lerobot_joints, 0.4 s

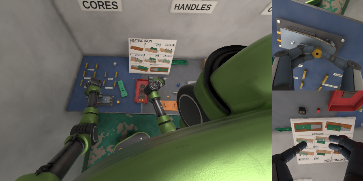R joints 13 -16 104 -63 -62 -36, 476 -430 150, 72 -39 -57, 46 89 -3, 53, tips 0 -36 133, 12 35 134, -12 35 134. L joints -22 23 57 -37 -84 -83, 576 80 49, -3 -5 -100, 35 94 -6, 15, tips 0 17 130, 12 -16 130, -12 -15 130. Torso joints 750. Base. Head -28 63. Camera 89 -31 945, 39 -21 -89, -48 -88 0
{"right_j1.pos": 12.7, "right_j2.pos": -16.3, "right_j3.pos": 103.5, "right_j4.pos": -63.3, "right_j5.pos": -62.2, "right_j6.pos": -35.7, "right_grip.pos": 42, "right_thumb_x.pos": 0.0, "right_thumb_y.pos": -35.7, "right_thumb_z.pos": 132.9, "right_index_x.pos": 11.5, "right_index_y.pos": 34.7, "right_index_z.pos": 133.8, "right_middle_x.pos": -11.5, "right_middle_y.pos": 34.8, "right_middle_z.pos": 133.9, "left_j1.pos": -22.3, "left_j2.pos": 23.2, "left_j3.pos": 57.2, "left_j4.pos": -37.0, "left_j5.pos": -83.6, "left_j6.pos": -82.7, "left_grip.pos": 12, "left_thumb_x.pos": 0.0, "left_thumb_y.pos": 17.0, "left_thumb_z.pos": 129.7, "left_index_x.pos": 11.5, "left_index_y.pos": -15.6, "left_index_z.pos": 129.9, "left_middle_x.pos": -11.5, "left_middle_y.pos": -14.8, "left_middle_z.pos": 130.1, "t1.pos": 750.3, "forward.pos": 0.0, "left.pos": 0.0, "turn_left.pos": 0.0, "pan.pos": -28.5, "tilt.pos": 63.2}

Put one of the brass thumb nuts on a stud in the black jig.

{"right_j1.pos": 12.7, "right_j2.pos": -16.3, "right_j3.pos": 103.5, "right_j4.pos": -63.3, "right_j5.pos": -62.2, "right_j6.pos": -35.7, "right_grip.pos": 42, "right_thumb_x.pos": 0.0, "right_thumb_y.pos": -36.3, "right_thumb_z.pos": 132.7, "right_index_x.pos": 11.5, "right_index_y.pos": 34.2, "right_index_z.pos": 133.6, "right_middle_x.pos": -11.5, "right_middle_y.pos": 35.0, "right_middle_z.pos": 133.1, "left_j1.pos": -19.4, "left_j2.pos": 13.1, "left_j3.pos": 71.8, "left_j4.pos": -23.0, "left_j5.pos": -54.0, "left_j6.pos": -139.7, "left_grip.pos": 0, "left_thumb_x.pos": 0.0, "left_thumb_y.pos": 10.7, "left_thumb_z.pos": 126.7, "left_index_x.pos": 11.5, "left_index_y.pos": -10.5, "left_index_z.pos": 126.9, "left_middle_x.pos": -11.5, "left_middle_y.pos": -9.3, "left_middle_z.pos": 127.3, "t1.pos": 750.3, "forward.pos": -0.1, "left.pos": 0.0, "turn_left.pos": 0.0, "pan.pos": -28.4, "tilt.pos": 63.2}
